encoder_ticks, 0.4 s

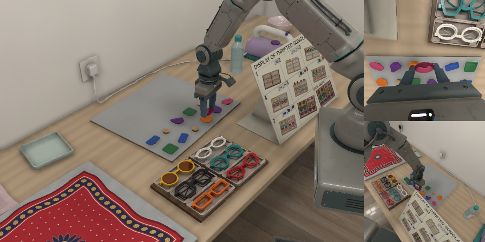R joints 17 48 -7 103 11 30 -15, 531 -195 871, 0 0 -100, 29 96 0, 50. Torso joints 601. Base. Camera 284 1004 1719, 22 -78 -59, -97 -26 -2
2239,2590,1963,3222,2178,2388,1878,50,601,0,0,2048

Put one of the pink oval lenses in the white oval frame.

2144,2562,1961,3383,2246,2261,2005,40,601,0,0,2048
